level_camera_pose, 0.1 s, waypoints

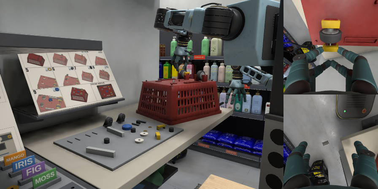R 583 257 1271, 0 100 0, -85 0 -52, 112, tips 19 -66 131, 19 66 131, -19 66 131, -19 -66 131. L 226 56 1305, -12 97 21, -82 2 -57, 30, tips 18 22 130, 19 -24 131, -19 -5 125, -19 5 125. Base. Camera 303, 0 17 99, 100 0 0
R646564568500600500415500448112t500500500i500500500m500500500r500500500 L557514576488597521418502443030t500500500i500500500m500500500r500500500 B500500500

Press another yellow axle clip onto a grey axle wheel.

L556519576488597521419503442015t500471487i501545472m500523485r500479484
